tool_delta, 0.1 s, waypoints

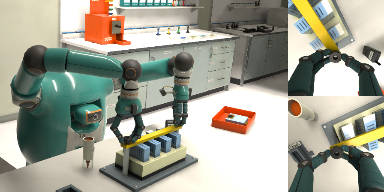R -19 524 1197, 0 100 0, 89 0 46, 22, tips 0 -20 145, 12 20 146, -12 20 146. L 169 524 1398, 0 100 0, -21 0 98, 23, tips 0 21 145, 12 -20 146, -12 -19 146. Base. Camera 676, 2 30 95, 100 -7 0

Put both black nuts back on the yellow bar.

R500500501501500507485t500504498i500497499m500497499 L501500501500500506485t500496498i500503499m500503499 B500500500
